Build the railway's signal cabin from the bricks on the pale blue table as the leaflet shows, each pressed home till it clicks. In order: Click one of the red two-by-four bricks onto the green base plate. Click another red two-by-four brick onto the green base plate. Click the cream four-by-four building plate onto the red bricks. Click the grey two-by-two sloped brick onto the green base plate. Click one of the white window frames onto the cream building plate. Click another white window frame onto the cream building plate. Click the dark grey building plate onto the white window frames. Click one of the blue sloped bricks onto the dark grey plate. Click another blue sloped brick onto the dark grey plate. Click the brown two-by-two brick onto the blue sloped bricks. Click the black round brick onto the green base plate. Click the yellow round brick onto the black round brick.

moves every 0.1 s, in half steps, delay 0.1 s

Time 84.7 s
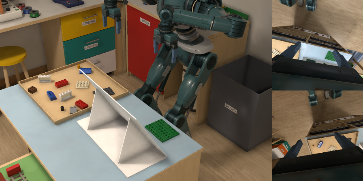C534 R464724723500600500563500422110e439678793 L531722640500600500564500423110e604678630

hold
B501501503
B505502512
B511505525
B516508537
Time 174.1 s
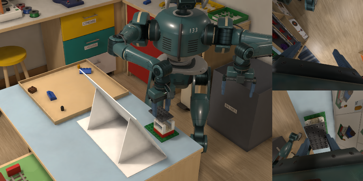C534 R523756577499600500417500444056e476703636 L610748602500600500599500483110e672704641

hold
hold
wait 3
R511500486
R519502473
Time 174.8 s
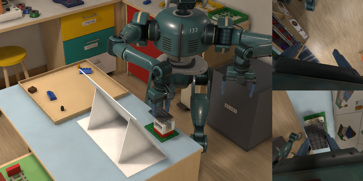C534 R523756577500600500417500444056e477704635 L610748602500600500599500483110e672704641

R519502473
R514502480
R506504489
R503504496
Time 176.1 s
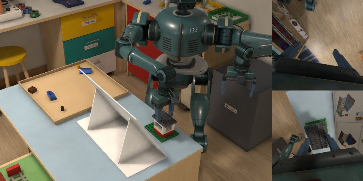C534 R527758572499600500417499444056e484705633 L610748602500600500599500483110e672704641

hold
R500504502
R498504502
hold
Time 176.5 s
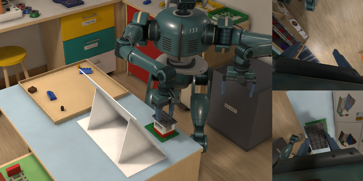C534 R527758572499600500417499444056e484705633 L610748602500600500599500483110e672704641

R500506500
R500516500
R500524500
R500534500502500500500
R500542500
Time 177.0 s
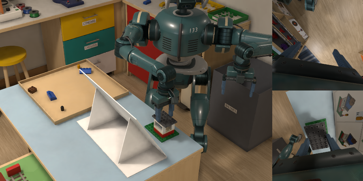C534 R527758572500600499417499444056e483705633 L610748602500600500599500483110e672704641

R500538500
hold
hold
hold
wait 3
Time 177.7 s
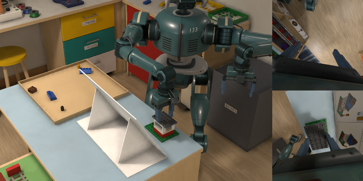C534 R527759572500600499417499444056e484706633 L610748602500600500599500483110e672704641

R500520500
R500504500502500500510
R500500500502500500505
hold
hold
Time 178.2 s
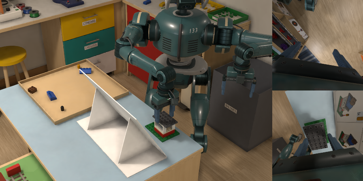C534 R527759572500600500417500444061e484706633 L610748602500600500599500483110e672705641

hold
hold
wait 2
R495476507
R485454518500504500500
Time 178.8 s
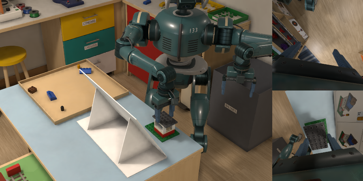C534 R527757572499600500417500444061e483705633 L610748601500600500599500483110e672704641

R464454542498508500500
R445472570500510500500
R433486584500510500500
R430496587500510500500
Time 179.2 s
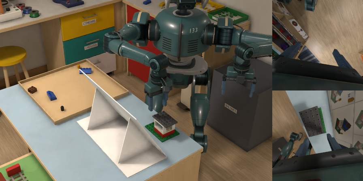C534 R516750585499600499414499449061e465700640 L610748602500600500599500483110e672704641

R432500588502512500500e404494560
R432502590502512500500e414494564
R432502590502510500500
R430502587502510500500
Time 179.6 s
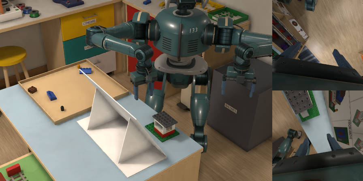C534 R503750602499600499410499456061e450699651 L610748601500600500599500483110e672704641

R430502587502512500500
R430502589502512500500
R430504589502512500500
R430506589502512500500
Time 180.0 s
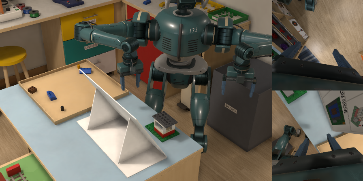C534 R488750621499600499407499464061e434701668 L610748602500600500599500483110e672704641

R430506587502510500500
R430504587502510500500
R432506588502512500500
R432508590502512500500
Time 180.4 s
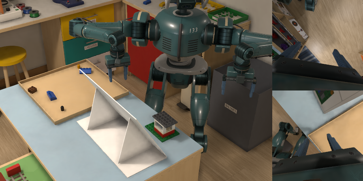C534 R473751640500600500404499472061e423707691 L610748602500600500599500483110e672704641

R430508589502512500500
R430508587500510500500
R430508587502510500500
R432510588502512500500e531550623
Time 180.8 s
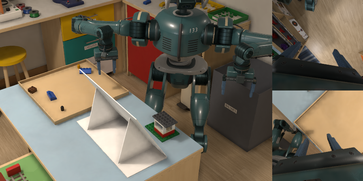C534 R457753662500600500402500481061e423717726 L610748602500600500599500483110e672704641

R432512590502512500500e544546621
R430512589502510500500e555528617
R430510587502510500500e564500613
R430510585502512500500e570478608
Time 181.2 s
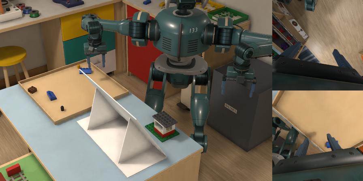C534 R444755678500600500401500488061e431723746 L610749602500600500599500483110e672704641

R435510584500512500500e575460594
R442512575500510500500e568450575
R455520557502508502500e553452548
R469528537e534472528
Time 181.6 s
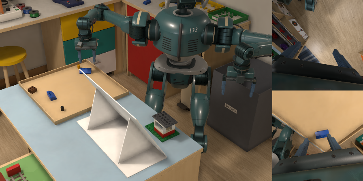C534 R431757695501600500400501496061e446716766 L610748602500600500599500483110e672704641

R485524518500502500500
R495512505500502500500
R498506502
R500506500
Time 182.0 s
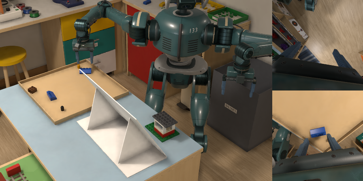C534 R428762699500600500400500498061e451713770 L610748601500600500599500483110e672704641

R500504500
hold
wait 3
R500522500
R498544502
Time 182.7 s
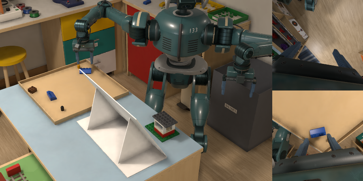C534 R428763699500600500400500498061e451713770 L610748602500600500599500483110e672704641

R498546502
R500532500
R500516500
hold
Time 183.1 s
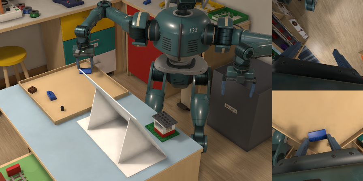C534 R427771699500600501400500498061e451713770 L610748602500600500599500483110e672704641

hold
R500500500500500500460
R500500500500500500460
R500500500500500500460
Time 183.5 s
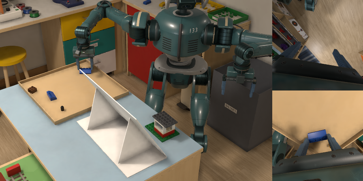C534 R427772699500600501400500498057e451713770 L610748602500600500599500483110e672704641

R500500500500500500490
R500500500500500500490
R500500500500500500490
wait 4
R500474498e498506498
R505446495e496506497
R521430475500496500500
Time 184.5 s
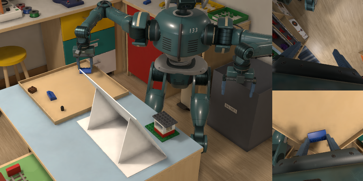C534 R427768699500600500400500498056e451714770 L610749602500600500599500483110e672705641

R537430454500492500500
R552448432500488500500
R563468420500488498500
R568478414500490498500e425502406
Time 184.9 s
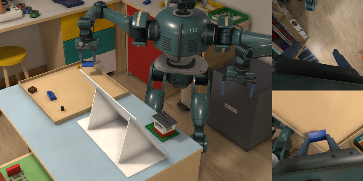C534 R434755690499600500400499493056e444712764 L610749602500600500599500483110e672704641

R570482413500490500500
R568480412500490500500
R568480414500488498500
R568480414498488500500
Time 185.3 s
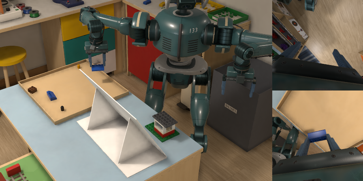C534 R451750669500600501401500484056e425713733 L610748602500600500599500483110e672704641

R568482412498490500500
R568482412500490500500
R568484412500490500500
R568484412498488500500e514504360
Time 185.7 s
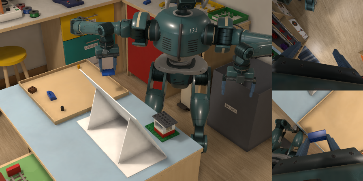C534 R464747652500600501403500477056e421715709 L610748602500600500599500483110e672704641

R570486413498488500500e528488375 Le500500500
R570488413498490498500e535472390
R570490411500490500500e542458400
R568490412498488500500e548458409
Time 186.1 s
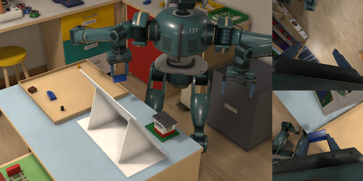C534 R481743631500600501405500468056e429710675 L610749601500600500599500483110e672705641

R568492412498488500500e553458418
R568494412498490500500e563462420
R568496412498490500500e568474423
R570498411498488498500e574486426
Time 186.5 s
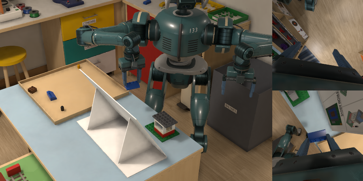C534 R496742612499600501408499461056e442703657 L610748602500600500599500483110e672704641

R568498410498488498500
R568498410498488500500
R568500412498488500500
R565500416498490500500
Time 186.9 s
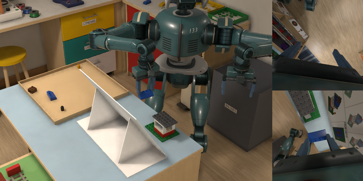C534 R509741595499600501411500454056e456701645 L610748602500600500599500483110e672704641

R561502417498490500500
R556504424498490500500
R548508435498492498500
R535522451498494498500
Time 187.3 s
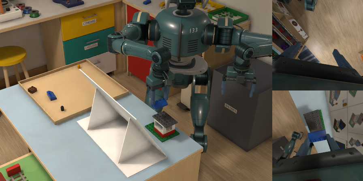C534 R524741576499600501415500447056e483701634 L610749601500600500599500483110e672704641

R522536465498494500500
R512540480
R504534490500496500500
R499524496500498500500
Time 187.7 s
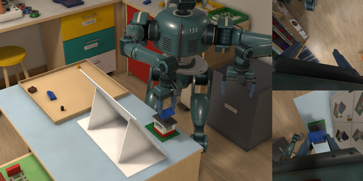C534 R529748570499600500417499444056e490704632 L610749601500600500599500483110e672704641

R500514498
R500506500
hold
R500502500
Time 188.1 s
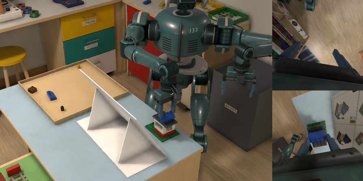C534 R529751569499600500417499444056e490705632 L610748602500600500599500483110e672704641

hold
hold
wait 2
R502502502
R504502503
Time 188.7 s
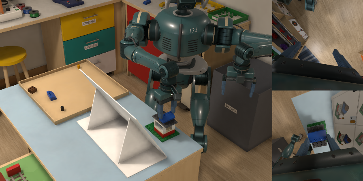C534 R529751569499600500417500444056e489705632 L610748602500600500599500483110e672704641

R502504500
hold
R500504500
R500504500
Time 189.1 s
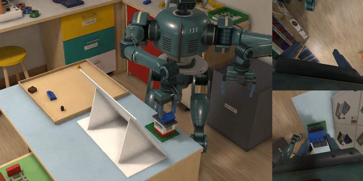C534 R530752569499600500417500444056e489706632 L610748602500600500599500483110e672704641

R500504500
R500504500
R500504500
R500506500
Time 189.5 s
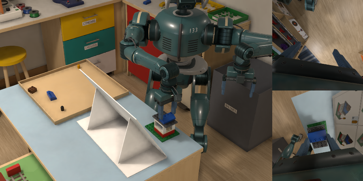C534 R530753569499600500417499444056e489706632 L610748602500600500599500483110e672704641

R500512500
R500522500502502500500
R500530500
R500536498504500501500
